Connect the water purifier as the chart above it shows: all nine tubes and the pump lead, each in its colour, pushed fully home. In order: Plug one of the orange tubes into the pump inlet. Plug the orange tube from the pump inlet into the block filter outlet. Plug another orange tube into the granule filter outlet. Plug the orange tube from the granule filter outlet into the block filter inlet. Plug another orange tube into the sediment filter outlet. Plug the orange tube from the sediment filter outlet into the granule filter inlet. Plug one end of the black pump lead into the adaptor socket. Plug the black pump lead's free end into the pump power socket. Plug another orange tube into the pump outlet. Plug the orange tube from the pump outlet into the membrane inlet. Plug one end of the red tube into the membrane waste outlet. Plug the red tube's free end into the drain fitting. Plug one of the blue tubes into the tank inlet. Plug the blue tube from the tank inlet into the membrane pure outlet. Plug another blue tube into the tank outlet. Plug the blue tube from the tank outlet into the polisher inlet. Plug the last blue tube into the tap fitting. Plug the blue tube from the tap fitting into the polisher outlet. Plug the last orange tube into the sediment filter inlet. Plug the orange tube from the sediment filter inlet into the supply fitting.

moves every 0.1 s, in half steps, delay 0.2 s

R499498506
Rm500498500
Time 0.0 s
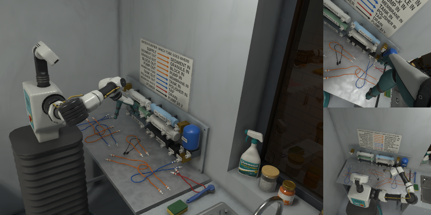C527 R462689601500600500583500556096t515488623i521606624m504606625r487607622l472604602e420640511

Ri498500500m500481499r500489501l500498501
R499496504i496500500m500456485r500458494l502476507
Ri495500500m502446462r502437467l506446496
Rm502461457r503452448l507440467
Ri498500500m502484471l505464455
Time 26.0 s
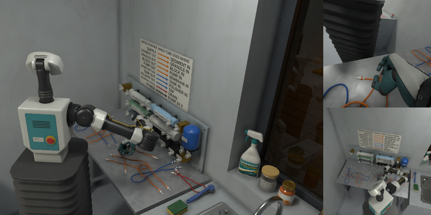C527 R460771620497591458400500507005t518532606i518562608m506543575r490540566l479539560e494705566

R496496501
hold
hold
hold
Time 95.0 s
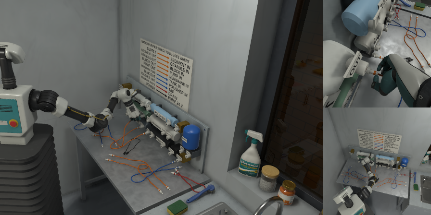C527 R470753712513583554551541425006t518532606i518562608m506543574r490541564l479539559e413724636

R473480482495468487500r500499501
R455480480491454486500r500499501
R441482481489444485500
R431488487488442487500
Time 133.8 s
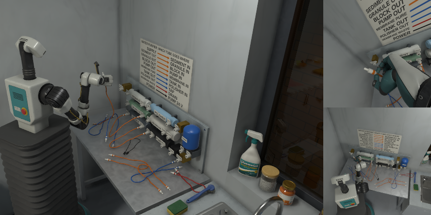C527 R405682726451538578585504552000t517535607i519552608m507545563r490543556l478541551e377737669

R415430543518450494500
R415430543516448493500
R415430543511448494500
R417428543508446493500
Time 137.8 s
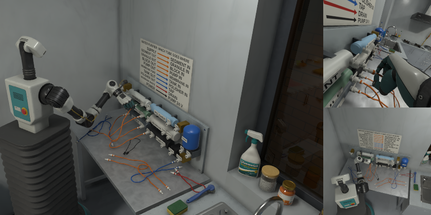C527 R462733706547588503554474420000t517535607i519552608m507545563r490543556l478542550e386736667

R524504493491514512500i501494496
R521496509l501499501
R514492513
R506492510500500500500
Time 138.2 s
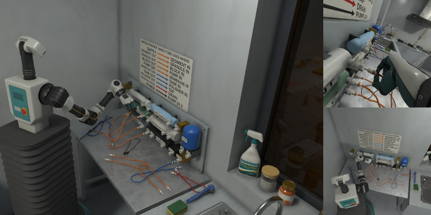C527 R467735704539592494549474417000t517535607i519552608m507545563r490543556l478542550e393731670

R503494507i501494497
R505494505i501494496
Rt501508496i502492496
Rt501510495i502491495
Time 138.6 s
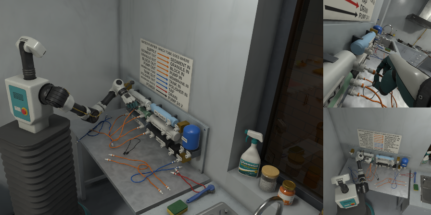C527 R468734706539592494549473417000t517535607i519553608m507545563r490543556l478541551e394729671

Rt501511494i501490494
Ri500490493
Rt502512493i501489493
Rt502513493
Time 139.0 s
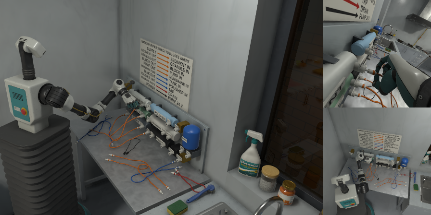C527 R469734706539592494549474417000t517536607i520552608m507545563r490543556l478541551e394729671

hold
hold
R499492504
R499490506
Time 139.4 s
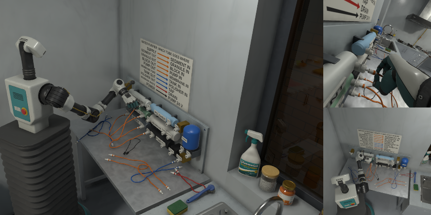C527 R469734706539592494549473417000t517536607i519552608m507545563r490543556l478541551e394729671

R496486507
R496486509
R495486511
R495488511500498498500
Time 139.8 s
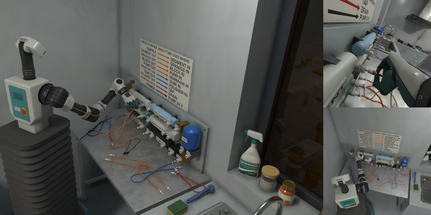C527 R468732707539592494549474417000t517536607i519552608m507545563r490543556l478541551e394727672

R498490508506490491500
R502494502512482484500
R500496500509484486500
R502494502
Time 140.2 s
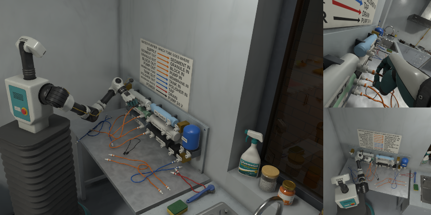C527 R468731709546589502554474420000t517536607i519552608m507545563r490543556l478541551e392730671

R503496507
R506500510
R507500514
R508498518
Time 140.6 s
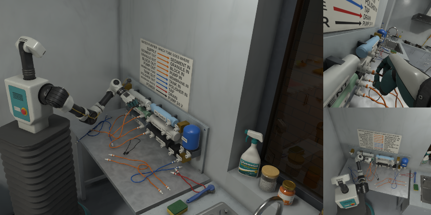C527 R469732709547588503554474420000t517536607i519553608m507545563r490543556l478541551e391731670

R510494519
R512490519
R513490515
R514490511
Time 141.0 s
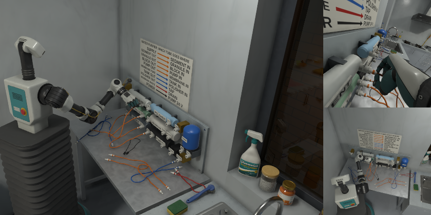C527 R470731710547588503554474420000t516537607i519554609m507545563r490543556l478541551e392730671

R514492509i503487492
R515494507
R507496504
R500496500
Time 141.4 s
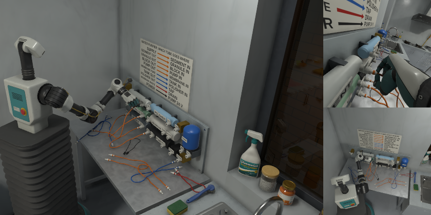C527 R470731710547588503554474420000t515537607i519554609m507545563r490543556l478541551e393730671

R496498499
R494496501
R494494501
hold
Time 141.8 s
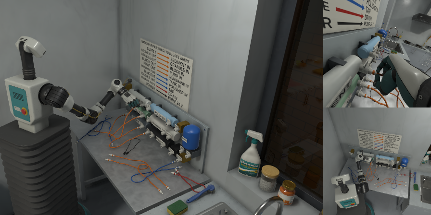C527 R470731710547588503554474420000t516537606i519553609m507545563r490543556l478541551e392731670

R499494504
R503496505
hold
hold
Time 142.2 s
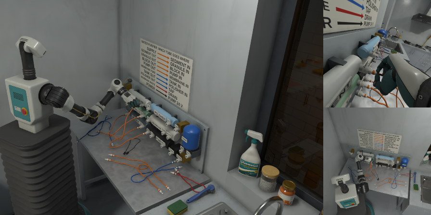C527 R470731710547588503554474420000t516537606i519553609m507545563r490543556l478541551e392731670

hold
Rt503510494i502490493m500500501r500499501
Rt503504497i501497496m500500502r500499502l500499501
Rt502498500i499505499m500500507r500499505l501498505
R501494504t502496501i499508499m500499510r500498506l501498508
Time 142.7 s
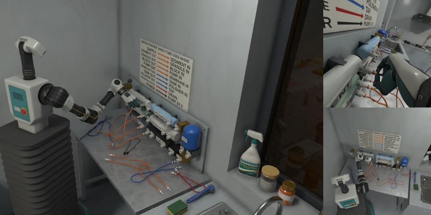C527 R470731710547588503554474420000t516537606i520554608m507545564r490542557l478541551e392731670

Rt502495501i499508500r500499504
Rm500499504r500500502
Rt500499500i499501500r500500502
Ri500499500r500500502
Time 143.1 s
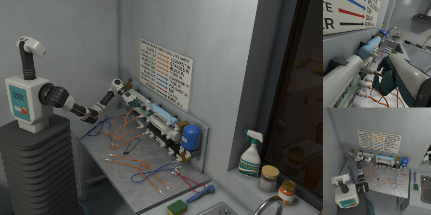C527 R471731711547588503555474420007t518532607i518562608m507544573r490541563l479539559e392730671

R489488495504500499500t500501500r500500502
R477476493509500498500r500500502
R462468486511502496500r500499501
R446466474r500499501
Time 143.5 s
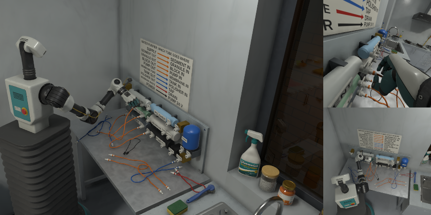C527 R469729710548588506554476420006t518532607i518562608m507543574r490541565l479539559e391731670

R444476467
R455492470494500501500
R472502478489500502500
R485504486489500502500
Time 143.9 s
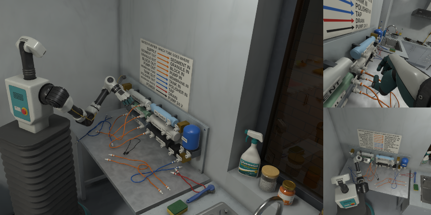C527 R458725703548587506554476419005t518532607i518562608m507543574r490540566l479539559e384735668

R491500494493500503500
hold
hold
hold
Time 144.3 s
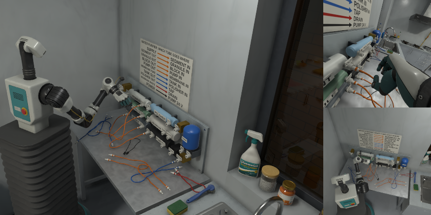C527 R457726702547588503554473420005t518532607i518562608m507543574r490540566l479539559e383736668

B501501504
B504505518
B508510536
B510514550
R494498507 B511517557
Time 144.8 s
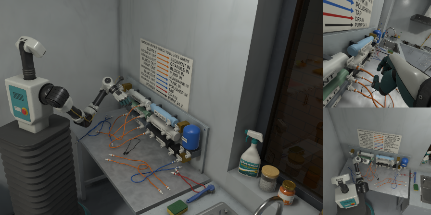C527 R452726711547588506559474423005t518532607i518562608m507543574r490540566l479539559e380736674

B511516555
B509513545
B506508528
B502503511
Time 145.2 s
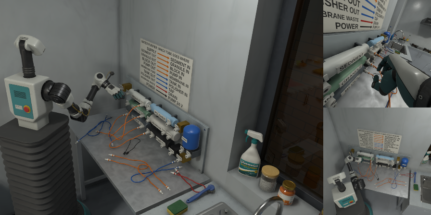C527 R433726739546588512570473434005t518532607i518562608m507543574r490540566l479539559e369736689

hold
hold
hold
hold
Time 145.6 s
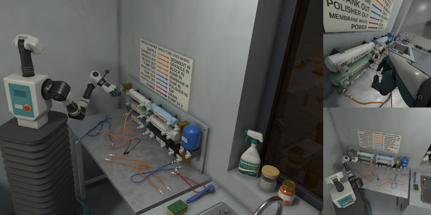C527 R431726741545588514571474435005t518532607i518562608m507543574r490540566l479539559e367736690

hold
hold
hold
hold
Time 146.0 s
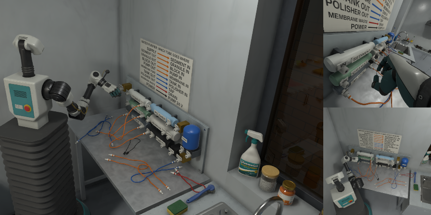C527 R431726741545588514571473435005t518532607i518562608m507543574r490540566l479539559e367736691

hold
R495500495507490504500
R492506490517478508500
R495520474523462509500
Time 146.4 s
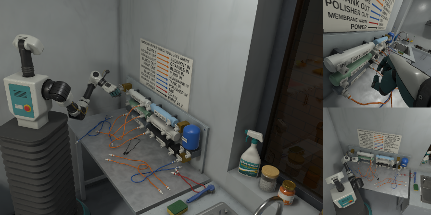C527 R431726741544588517573476436005t518532607i518562608m507543574r490540566l479539559e367737690

R498530461525450507500
R496536452522444503500
R492542451515440497500
R478550458507438495500
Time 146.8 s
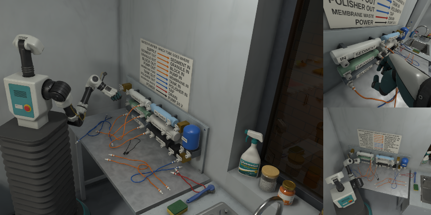C527 R430732736531586541590488457005t518532607i518562608m507543574r490540566l479539559e366749672

R465556466501436496500
R452564469496438499500
R444574467494436501500
R448572466490438500500
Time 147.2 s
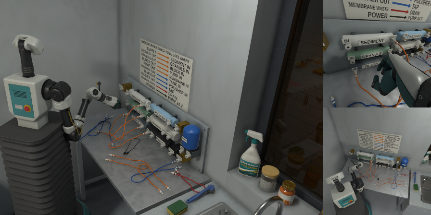C527 R425743728510584554599487502005t518532607i518562608m507543574r490540566l479539559e368757641

R459568464487438495500
R467564464485438495500
R471562465484440497500
R472562467484442499500
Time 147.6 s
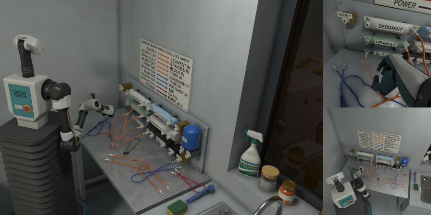C527 R414759720488588546587487547005t518532607i518562608m507543574r490540566l479539559e380752613

R474562468485448503500
R479554473488458508500
R484544480492470510500
R492530492496482509500
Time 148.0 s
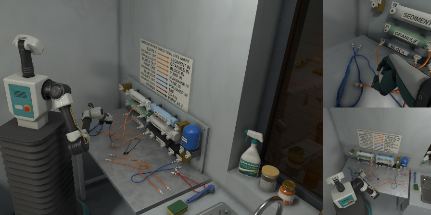C527 R407772712472592528561495579005t518532607i518562608m507543574r490540566l479539559e398739599

R497516497499490506500
R500506500
hold
hold
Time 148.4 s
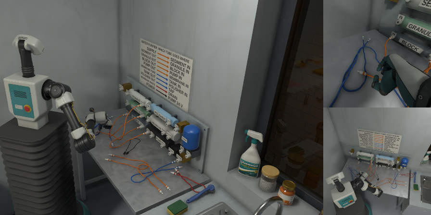C527 R405778709464591522551500586005t518532607i518562608m507543574r490540566l479539559e403735597

R499498504500500500500
hold
hold
hold
hold
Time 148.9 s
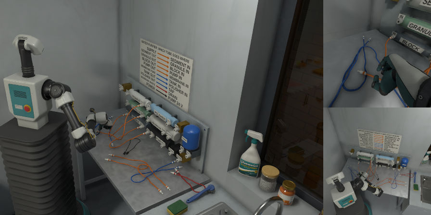C527 R405778710464591522551500586005t518532607i518562608m507543574r490540566l479539559e404735597

hold
R499500506
hold
R497500503
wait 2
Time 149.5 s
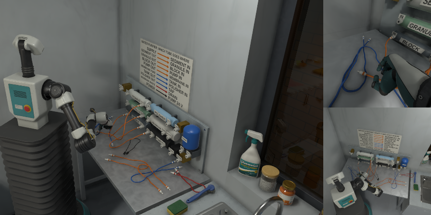C527 R405778710464591522551500586005t518532607i518562608m507543574r490540566l479539559e403736598

R490506508500502500500t500499500
R482514515500504500500
R478524518500508500500
R478532516500508500500
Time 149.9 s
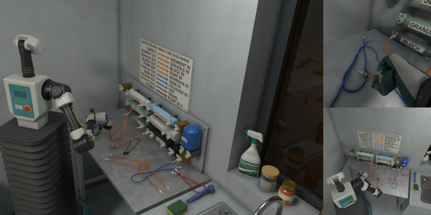C527 R404780711464591522552500585006t518532607i518562608m507543574r490540566l479539559e397741600

R483540511500508500500
R490542506
R497534503
R500524502
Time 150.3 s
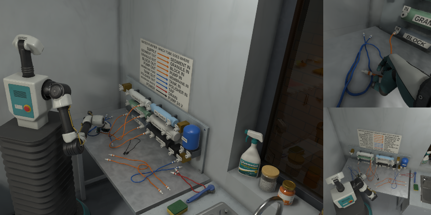C527 R401789714465590524557500582006t518532607i518562608m507543574r490540566l479539559e382748604

R495512505
R488504508
R485498511
R486498509
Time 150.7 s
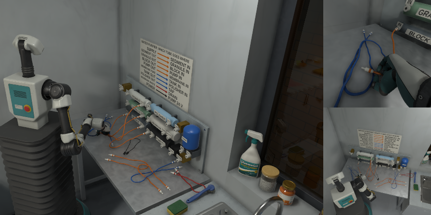C527 R399792715465590524557500582006t518532606i518562608m507543574r490540566l479539559e379750606

R490498506
R497498503
hold
hold
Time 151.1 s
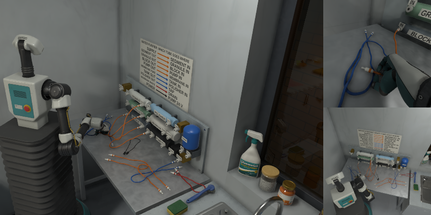C527 R398792715465591524557500582006t518532606i518562608m507543574r490540566l479539559e376751607

hold
hold
R493498505
R490498508t500501500
